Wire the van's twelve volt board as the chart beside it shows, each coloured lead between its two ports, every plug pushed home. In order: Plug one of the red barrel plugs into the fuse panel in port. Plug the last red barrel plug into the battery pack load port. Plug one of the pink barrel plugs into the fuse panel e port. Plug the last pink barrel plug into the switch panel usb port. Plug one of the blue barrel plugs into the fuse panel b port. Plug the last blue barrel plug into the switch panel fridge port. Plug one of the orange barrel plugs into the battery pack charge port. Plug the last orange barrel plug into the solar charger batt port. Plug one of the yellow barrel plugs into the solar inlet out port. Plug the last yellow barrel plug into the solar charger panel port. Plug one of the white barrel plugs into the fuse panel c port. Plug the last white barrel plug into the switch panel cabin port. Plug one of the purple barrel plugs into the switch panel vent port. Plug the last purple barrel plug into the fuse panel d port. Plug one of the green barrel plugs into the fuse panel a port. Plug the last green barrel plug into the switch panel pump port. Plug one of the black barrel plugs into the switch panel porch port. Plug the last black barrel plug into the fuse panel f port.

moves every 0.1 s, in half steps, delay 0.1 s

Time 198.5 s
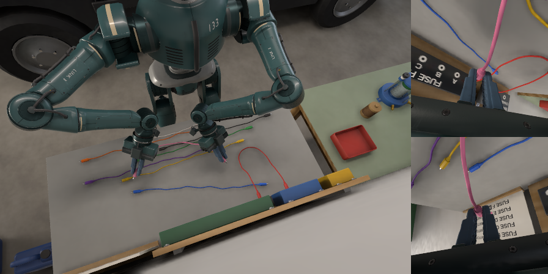C567 R448705300478571433597506475011e401625319 L527716316542570442570517570011e569638348

R525470451499472496500e450504533 L428502403495538507500
R524468454499472496500e454500532 L428502403496538508500
R524468454499474496500e460506530 L428502403496538508500
R521470459499476496500e466506528 L437504407496534508500
R516476469500480497500e471512524 L447510414498528507500
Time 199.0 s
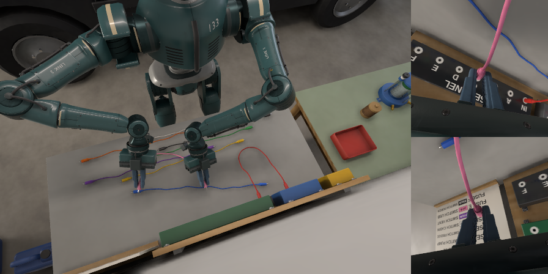C567 R454697289496571429600503497011e388626327 L510716293519569430586522545011e561636346

R511482478499486498500 L467516431499520506500
R505492491499492498500 L486516452500512503500
R502496496 L500514474
R502498499500498500500 L504506489
hold
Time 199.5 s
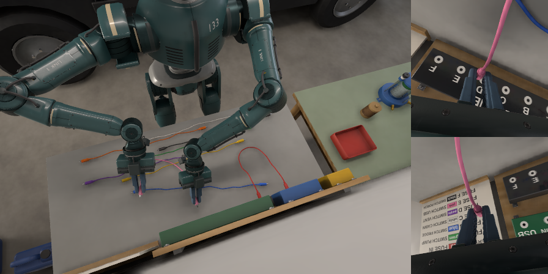C567 R456693284505570429600501508011e384627331 L502719278505568427592526531011e556640346

hold
hold
hold
L490504488
L477510472497500500500
L464514457
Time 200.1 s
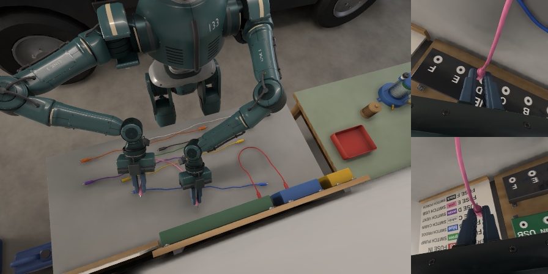C567 R456693284505570429600501509011e384627331 L502720277505569427592526531011e555641346

L462512448497500500500
L476506452e465536508
L494502461498502501500
L506500472
L505498478
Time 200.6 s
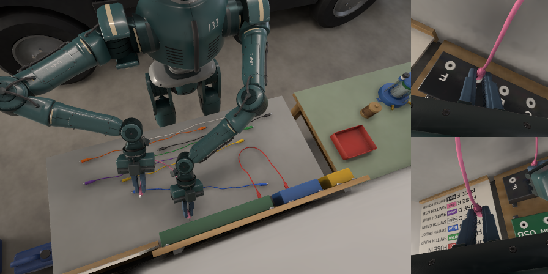C567 R456693284505570429600501509011e384627331 L495723266506568427592526531011e545649347

L510496474497500500500
L516492463
L516488466
hold
L504494486
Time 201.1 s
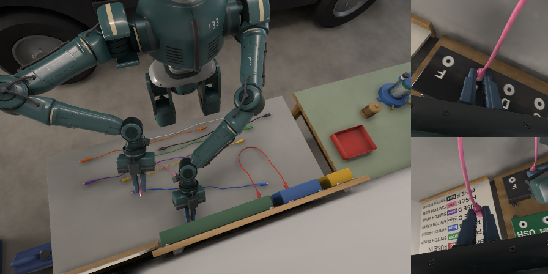C567 R456693284505570429600501509011e384627331 L497723261505569427592526531011e543650347

L499498493
L498498494496500498500
hold
hold
L500500500500500500500
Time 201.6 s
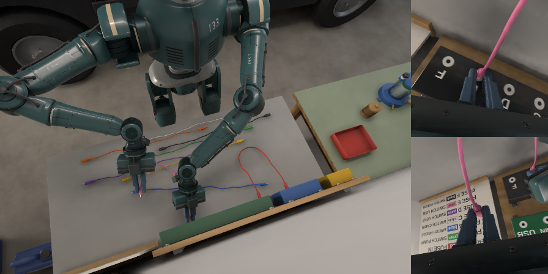C567 R456693284505570429600501509011e384627331 L497723261506568427592525531011e542650347

hold
hold
hold
L499500498500500500515
hold
hold
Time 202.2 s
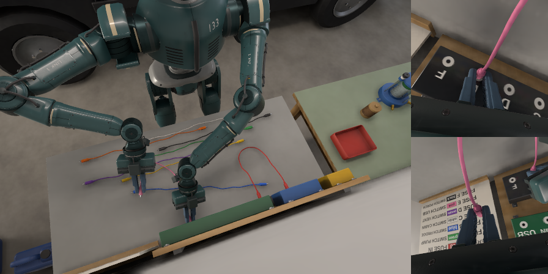C567 R456693284505570429600501509011e384627331 L497723261506568427592525531017e542650347

hold
L501500502
L501492507498500501500
L500482516
R506492495500496500500 L505474535502498499500
